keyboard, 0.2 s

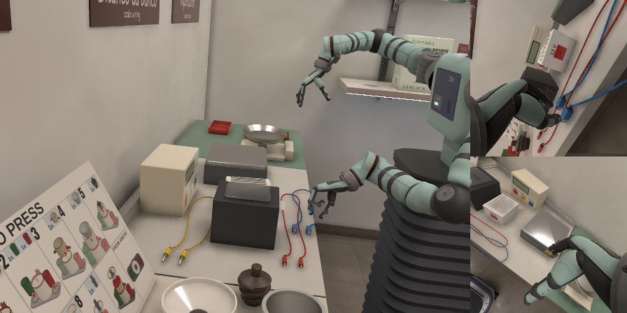R 308 271 1524, 28 93 -24, -95 31 10, 81, tips 13 -10 103, 18 89 104, 3 90 105. L 277 517 1109, -27 90 -33, 96 23 -17, 9, tips 13 -24 105, 13 -54 105, 5 -37 63. Base. Camera 574, 3 31 95, 100 -8 0

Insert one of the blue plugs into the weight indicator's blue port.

L> a1 f13 s9 q2
